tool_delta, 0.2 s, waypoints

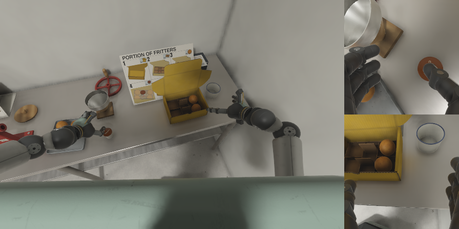R 251 616 417, -31 65 70, 93 5 37, 126, tips 0 -76 145, 23 74 147, 0 74 147, -23 74 147. L -377 668 345, 4 76 65, 71 44 -55, 61, tips 0 40 145, 23 -38 147, 0 -38 146, -23 -38 146. Base. Camera 1615, 0 86 51, 100 0 0

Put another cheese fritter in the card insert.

R500500500500500500500t500500500 L458468499507496479499t500499500i500500500m500500500r500500500 B500500500
